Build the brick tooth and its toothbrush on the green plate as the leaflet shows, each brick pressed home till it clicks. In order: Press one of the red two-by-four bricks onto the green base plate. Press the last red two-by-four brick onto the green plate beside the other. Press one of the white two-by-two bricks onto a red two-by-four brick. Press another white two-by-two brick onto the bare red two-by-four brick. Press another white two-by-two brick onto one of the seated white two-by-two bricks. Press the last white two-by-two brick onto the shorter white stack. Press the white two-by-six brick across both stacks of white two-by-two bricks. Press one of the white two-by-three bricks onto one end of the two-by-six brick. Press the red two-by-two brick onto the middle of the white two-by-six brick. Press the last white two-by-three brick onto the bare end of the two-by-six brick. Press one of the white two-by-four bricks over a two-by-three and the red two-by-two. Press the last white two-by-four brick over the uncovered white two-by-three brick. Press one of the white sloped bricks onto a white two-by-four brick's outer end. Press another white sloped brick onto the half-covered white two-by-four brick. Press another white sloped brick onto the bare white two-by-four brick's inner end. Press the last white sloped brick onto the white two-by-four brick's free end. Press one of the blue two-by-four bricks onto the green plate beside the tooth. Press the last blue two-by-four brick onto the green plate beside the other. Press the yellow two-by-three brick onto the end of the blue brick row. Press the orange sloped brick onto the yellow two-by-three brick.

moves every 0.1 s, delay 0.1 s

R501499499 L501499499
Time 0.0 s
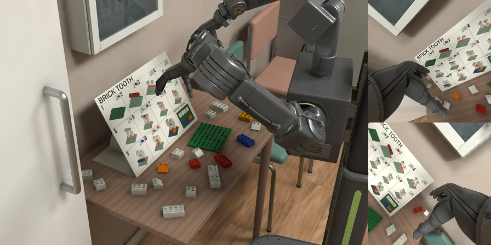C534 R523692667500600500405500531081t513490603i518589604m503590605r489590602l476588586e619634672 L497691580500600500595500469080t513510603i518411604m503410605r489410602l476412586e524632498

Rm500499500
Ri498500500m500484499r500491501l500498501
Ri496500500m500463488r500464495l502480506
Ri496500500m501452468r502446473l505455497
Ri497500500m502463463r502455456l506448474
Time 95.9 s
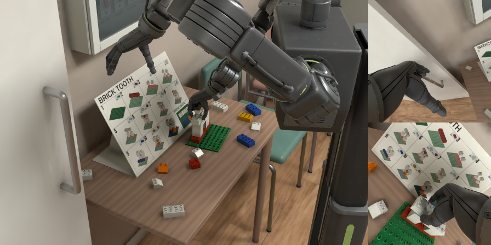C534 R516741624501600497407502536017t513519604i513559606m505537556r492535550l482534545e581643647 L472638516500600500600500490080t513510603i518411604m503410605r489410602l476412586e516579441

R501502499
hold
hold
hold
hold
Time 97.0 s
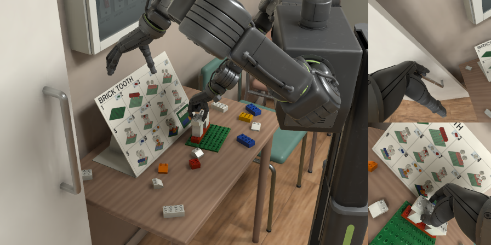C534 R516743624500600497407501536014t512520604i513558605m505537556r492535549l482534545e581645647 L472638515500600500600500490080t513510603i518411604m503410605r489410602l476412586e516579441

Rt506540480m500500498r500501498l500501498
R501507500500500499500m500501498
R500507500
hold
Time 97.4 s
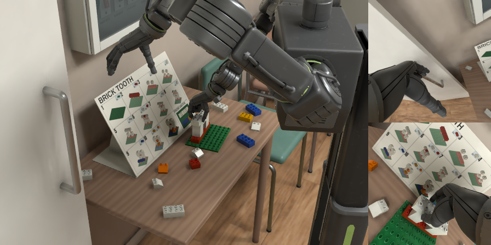C534 R516743624500600497407502536014t512521604i513558605m505538553r492536548l482535543e581645647 L472638515500600500600500490080t513510603i518411604m503410605r489410602l476412586e516579441

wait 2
R501504500t502522493i503478493
R501500500t500499500i500499500
R501499500i500501500
R501499500t500499500i500502500
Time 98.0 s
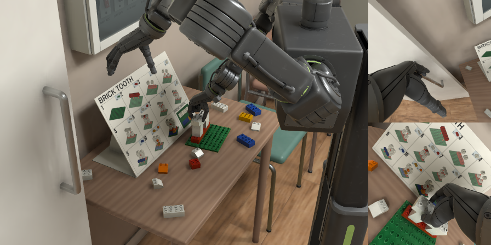C534 R516743624501600497407502536017t512519604i512559605m505538553r492536547l482535543e581644647 L472638515500600500600500490080t513510603i518411604m503410605r489410602l476412586e516579441

R501497499t500499500i500502500
R501494499t500499500i500502500
R501487498t501491500i501509500m500499503r500498502l500499503
R501481495501498500500t501490500i501511500m500499506r500499503
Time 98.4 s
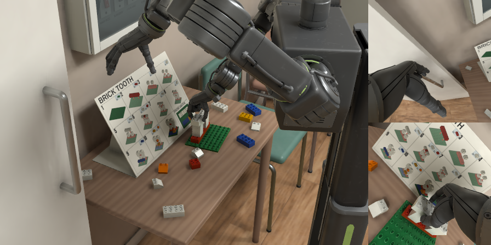C534 R516742624501600497407502536020t512517604i512561605m505538553r492536548l482535543e581643647 L472638516500600500600500490080t513510603i518411604m503410605r489410602l476412586e516579441

R499479481501490500500t500492500i500508500m500499506r500500504l501498505
R497482463501481501500t500497500i500503500m500500505r500499503l500500503
R496494445501472501500m500500504r500500502
R495508434501467501500r500500502l500500501
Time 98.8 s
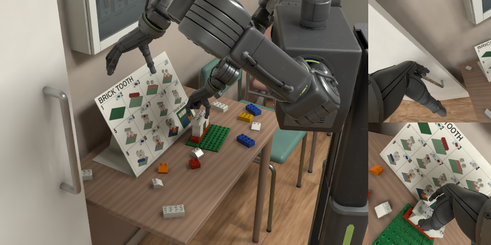C534 R515736617501600498403502524033t512508604i513571605m505537560r492535552l482534547e581642647 L472638516500600500600500490080t513510603i518411604m503410605r489410602l476412586e516579441

R495522430501465501500r500500502l500500501e488544490
R495532432501465501500
R495540439500469501500l500500501
R496543449500474501500r500500501
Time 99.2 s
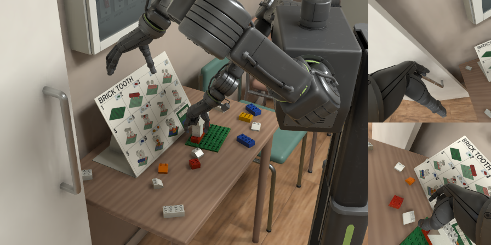C534 R514744596501600500401501486033t512508604i513571605m505536562r492535554l482534549e576657643 L472638516500600500600500490080t513510603i518411604m503410605r489410602l476412586e516579441

R498538466500483501500r500499502l501499501
R500530481500490501500
R501518492
hold
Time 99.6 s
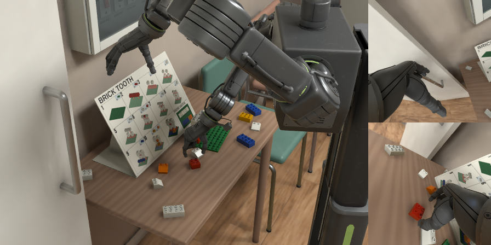C534 R512756585500600500405500467033t512508604i513571605m505536562r492534556l482533550e573667638 L472638516500600500600500490080t513510603i518411604m503410605r489410602l476412586e516579441

hold
hold
hold
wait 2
R502506499t500506500i500494500
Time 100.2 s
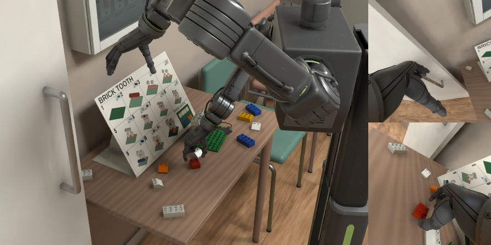C534 R513757585500600500406500467033t512508604i513571605m505536562r492534556l482533550e573668638 L472638516500600500600500490080t513510603i518411604m503410605r489410602l476412586e516579441

R503512499
R503515499
R502515499t500504500i500495500
R501510499t500504500i500496500
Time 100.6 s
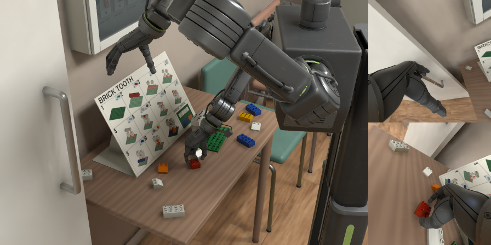C534 R513761585500600500406500467024t512514604i513565605m505536562r492534556l482533550e574670637 L472638516500600500600500490080t513510603i518411604m503410605r489410602l476412586e516579441

hold
Rt500504500i500496500r500500499
Rt501515497i501485497m500500498r500500498l500500499
Rt500502500i500498500m500500501r499500500l500500501
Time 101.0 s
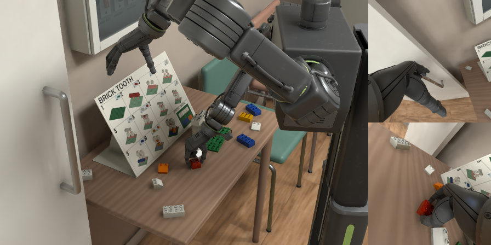C534 R513763585500600500406500467018t513518604i513560605m505536562r492534555l482533550e574671636 L472638516500600500600500490080t513510603i518411604m503410605r489410602l476412586e516579441

Rt501507499i501493499m500500499r500500499l500500499
Rt501509498i502491498m500500497r500500497l500500498
Rt501506499i501494499m500500497r500500497
Rt500506499m500500497
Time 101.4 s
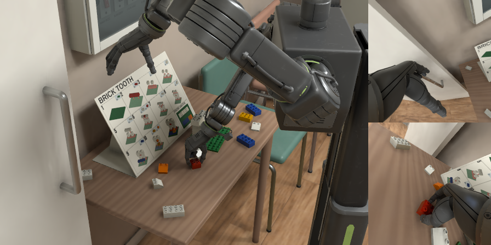C534 R513763585500600500406500467016t513519604i513559605m505536559r492534553l482533548e574671636 L472638516500600500600500490080t513510603i518411604m503410605r489410602l476412586e516579441

Rt500504499i500496499m500500497r500500498l500500498
R501495499r500501498
R501487499l500501499
R501472502500502500500l500501499
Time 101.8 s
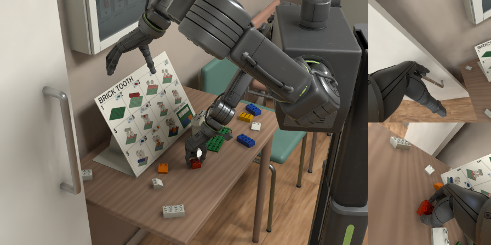C534 R513762585500600500406500467017t513519604i513559605m506537556r492534551l482533546e574670636 L472638516500600500600500490080t513510603i518411604m503410605r489410602l476412586e516579441

R502455508500504500500
R503446520500509500500
R506445536500516500500
R508449551500522500500
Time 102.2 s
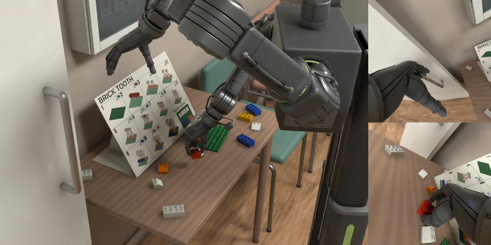C534 R514746590500600500403500475017t513519604i513559605m506536556r492534550l482534545e577659643 L472638516500600500600500490080t513510603i518411604m503410605r489410602l476412586e516579441

R510454561500526500500
R510461567500529500500
R510469571500531500500
R510482570500531500500
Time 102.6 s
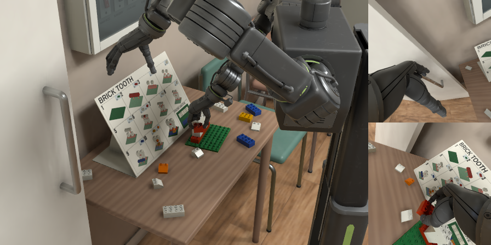C534 R516734608500600500400500501017t513519604i513559605m506536556r492534550l482534545e581639648 L472638516500600500600500490080t513510603i518411604m503410605r489410602l476412586e516579441

R509497566500529500500
R508511554501523500500
R506519536501516500500
R504521520501509500500
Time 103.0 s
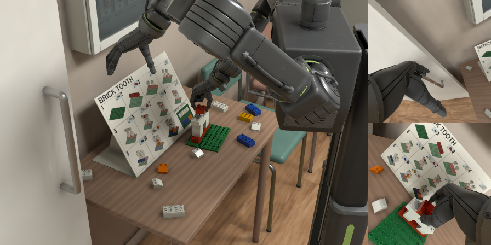C534 R519734629500600499405500531017t513519604i513559605m506536556r492534550l482534545e582633648 L472638516500600500600500490080t513510603i518411604m503410605r489410602l476412586e516579441

R502518508
R502513502
hold
R501502499
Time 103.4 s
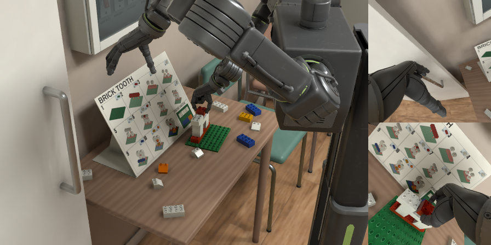C534 R519740632500600500407500536017t513519604i513559605m506536556r492534550l482534545e582637648 L472638516500600500600500490080t513510603i518411604m503410605r489410602l476412586e516579441

hold
hold
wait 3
R500500497
R499500496501501500500
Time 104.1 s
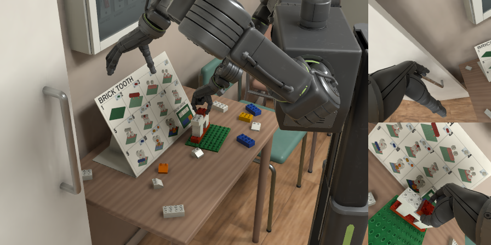C534 R519740632500600500407500536017t513519604i513559605m506536556r492534550l482534545e582637648 L472638516500600500600500490080t513510603i518411604m503410605r489410602l476412586e516579441

hold
R500500497
R501502498
R501503499
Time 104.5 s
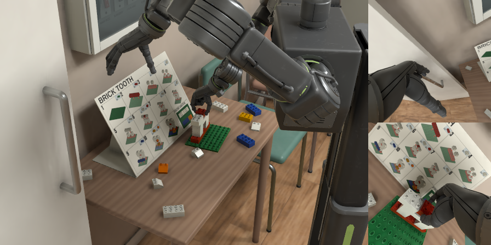C534 R519741631500600501407500537017t513519604i513559605m506536556r492534550l482534545e582639648 L472638516500600500600500490080t513510603i518411604m503410605r489410602l476412586e516579441

hold
R501502500
hold
hold
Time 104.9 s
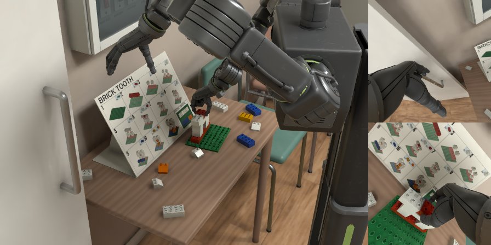C534 R519741631500600501407500537017t513519604i513559605m506536556r492534550l482534545e582639648 L472638516500600500600500490080t513510603i518411604m503410605r489410602l476412586e516579441

R501500499
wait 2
R501503499t501515497i502486497m500500501
R501506499t503529490i504472489
R501509499t505540481i507462480m500501499r500501499l500500499
R501510499t505540480i506462479m500500498r500501498l500501498
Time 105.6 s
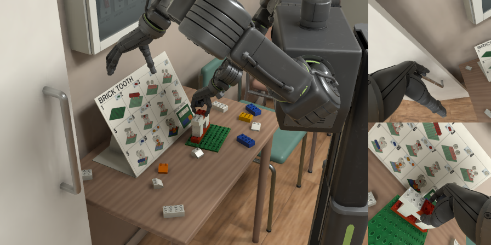C534 R519743631500600501407500537014t513521604i513558605m505537556r492535550l482534545e581640648 L472638515500600500600500490080t513510603i518411604m503410605r489410602l476412586e516579441

R501510499
Rm500500498r500501498
hold
hold
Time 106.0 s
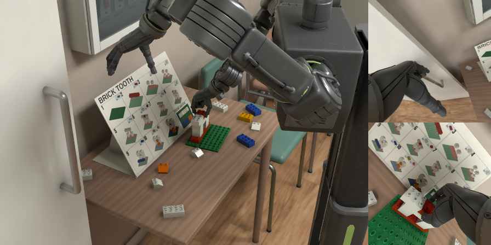C534 R519743631500600501407499537014t512522603i513559604m506537554r492536548l482535543e581641647 L472638515500600500600500490080t513510603i518411604m503410605r489410602l476412586e516579441

hold
R500504500t502521493i503478493
R500500500t500501500i500500501
R500499500t500499500i500501500
Rt500499500i500502500
R501497500t500499500i500502500
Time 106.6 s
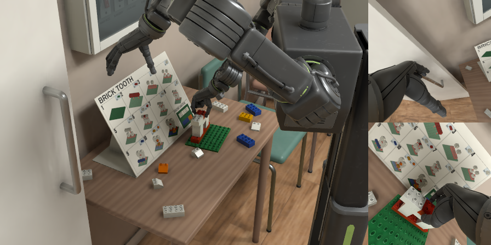C534 R519743631500600501407500537017t512519604i513560605m506537554r492536548l482535543e581641648 L472638516500600500600500490080t513510603i518411604m503410605r489410602l476412586e516579441

R501494499t500499500i500502500
R501488498t500490500i500509500m500499503r500498502l500500501
R501482495t501489500i500510500m500500505r500498503l501498504
R504475483t501491500m500500505r500499506l500499503
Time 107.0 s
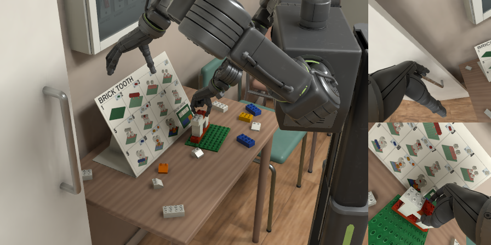C534 R519741631500600501407500537024t512514604i513566605m506536555r492535549l482535544e582638648 L472638516500600500600500490080t513510603i518411604m503410605r489410602l476412586e516579441

R507471467i500502500m500500505r500500505
R511472450t500499500m500500504r500500503l500499502
R514478439r500500502l501499503
R515489435
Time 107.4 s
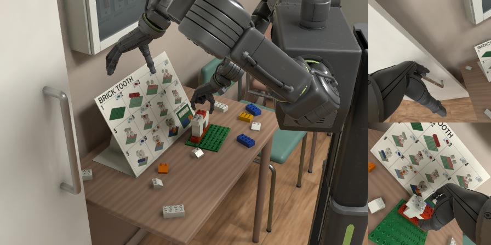C534 R522732618500600501407500537033t512508604i513571605m506536562r492534554l482533548e582636648 L472638516500600500600500490080t513510603i518411604m503410605r489410602l476412586e516579441

R514500438
R511506450r500500501l500500501e495540493
R508508464
R504505478
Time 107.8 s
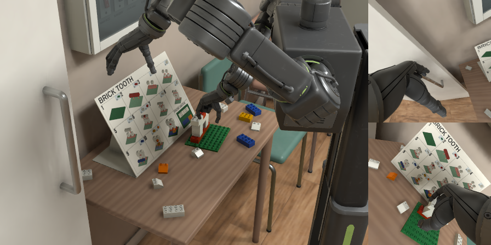C534 R525732602500600501407500537033t512508604i513570605m506537562r492534555l482533550e581647646 L472638516500600500600500490080t513510603i518411604m503410605r489410602l476412586e516579441

hold
hold
hold
hold
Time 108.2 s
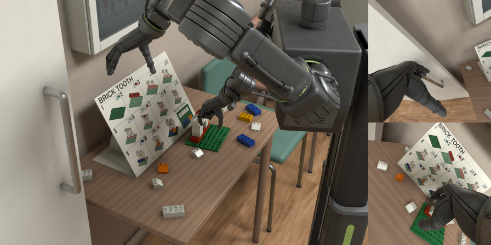C534 R526733598500600501407500537033t512508604i513570605m506537562r492534555l482533550e580650646 L472638516500600500600500490080t513510603i518411604m503410605r489410602l476412586e516579441

B500500501
B500497509
B501493523
B501488538
B501484551
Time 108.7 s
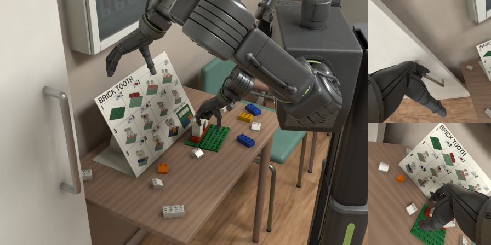C534 R522733597500600501406500533033t512508604i513570605m506537562r492534555l482533550e572650647 L472638512500600500600500495080t513510603i518411604m503410605r489410602l476412586e521579439

B502480562
B503478569
B503478571
B502479568
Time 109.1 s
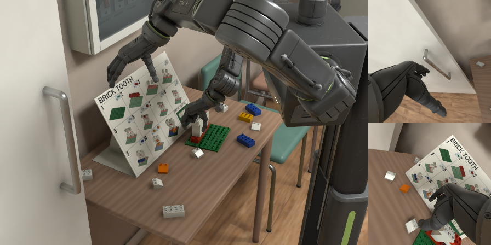C534 R508733592500600501401500515033t512508604i513570605m506537562r492534555l482533550e546650650 L475638499500600500599500514080t513510603i518411604m503410605r489410602l476412586e537579436

B502481562
B502484552
B501488539
B500492524
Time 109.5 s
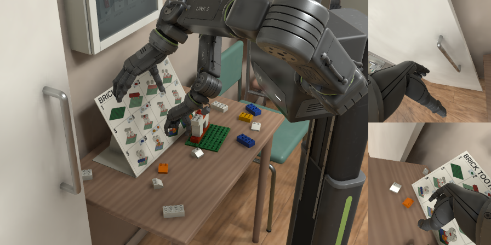C534 R496733584500600501400500497033t512508604i513570605m506537562r492534555l482533550e526650649 L480638487500600500595500531080t513510603i518411604m503410605r489410602l476412586e551579436

hold
hold
hold
hold
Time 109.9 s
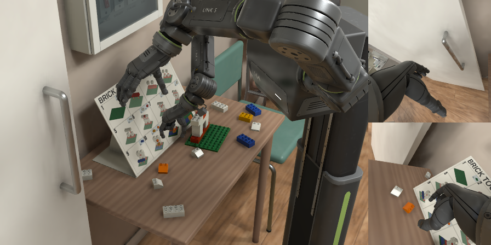C534 R494733583500600501400500494033t512508604i513570605m506537562r492534555l482533550e524650649 L481638485500600500594500533080t513510603i518411604m503410605r489410602l476412586e552579436

hold
hold
hold
hold
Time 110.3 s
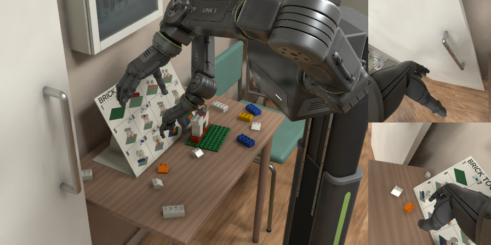C534 R494733583500600501400500494033t512508604i513570605m506537562r492534555l482533550e524650649 L480638485500600500594500533080t513510603i518411604m503410605r489410602l476412586e552579436

hold
R501502499e500504500 L502503499e499504500
R501510499e500511500 L501510499e499511500
R501519500e500520500 L501519499e499519500
R501528500e500527499 L501528499e498526500
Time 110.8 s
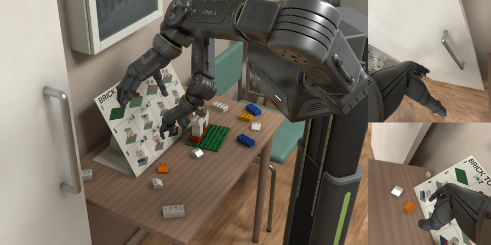C534 R494737583500600501400500494033t512508604i513570605m506537562r492534555l482533550e524653648 L481642485500600500594500533080t513510603i518411604m503410605r489410602l476412586e552581436

R501532500e500531499 L502532500e498529500
R501531500e500531499 L502531500e498530500
R501529499e500530500 L502529500e499529500
R501524500e500526501 L502524499e501527500
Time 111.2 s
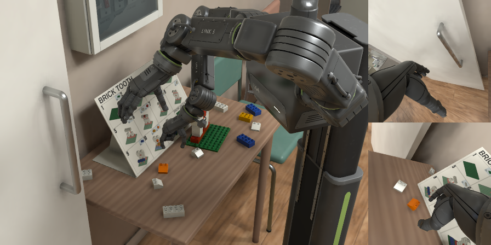C534 R494746583500600501400500495033t512508604i513570605m506537562r492534555l482533550e524663648 L481651485500600500594500534080t513510603i518411604m503410605r489410602l476412586e551591436

R501516500e499519501 L502516499e502521501
R501507500
hold
hold
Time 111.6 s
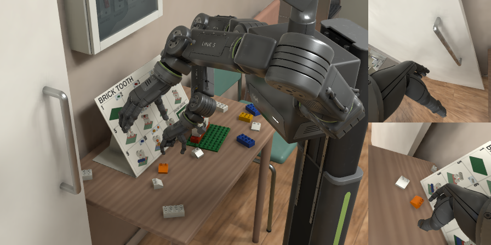C534 R494750583500600501400500494033t512508604i513570605m506537562r492534555l482533550e524667649 L481655485500600500594500533080t513510603i518411604m503410605r489410602l476412586e552596436

hold
R500492499
R496482498500501500500
R485469495500504500500
R473460492500507499500
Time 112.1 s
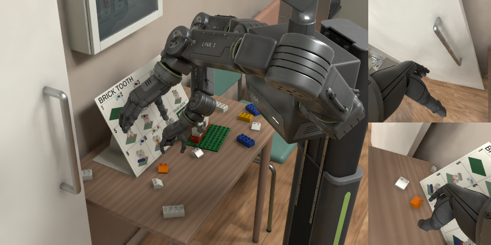C534 R492746582500600501400500496033t512508604i513570605m506537562r492534555l482533550e523665649 L481655485500600500594500533080t513510603i518411604m503410605r489410602l476412586e552596436

R458457488499510498500
R448459485499512498500
R449466484499512498500
R455472485499511499500
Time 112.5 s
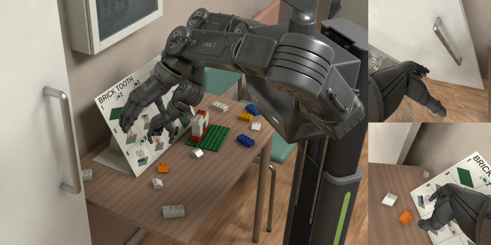C534 R480734579502600500400502506033t512508604i513570605m506537562r492534555l482533550e519665647 L481655485500600500594500533080t513510603i518411604m503410605r489410602l476412586e552596436

R462477487499510499500e478510484
R467479488499510499500e471494484
R470481488499509500500e466480483
R470479488499509500500e463469481
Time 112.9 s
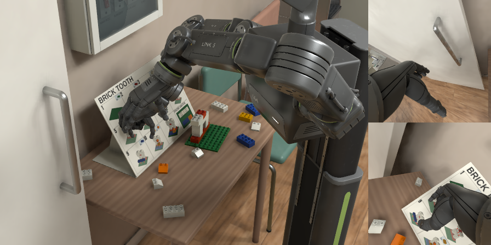C534 R467727574504600498402504518033t512508604i513570605m506537562r492534555l482533550e510665641 L481655485500600500594500533080t513510603i518411604m503410605r489410602l476412586e552596436

R468477488499510500500e464465480
R464474486499514500500e461459474
R460472486499518501500e459453466
R455475486499525501500e458449456 Le500500500
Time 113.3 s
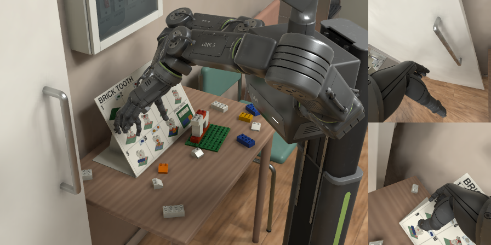C534 R456721570504600496405505530033t512508604i513570605m506537562r492534555l482533550e498654633 L481655485500600500594500533080t513510603i518411604m503410605r489410602l476412586e552596436

R450484491501534502500e457449443
R448496496502543502500e459458434
R449508501504548502500e463473428
R453522504504549502500e468491426
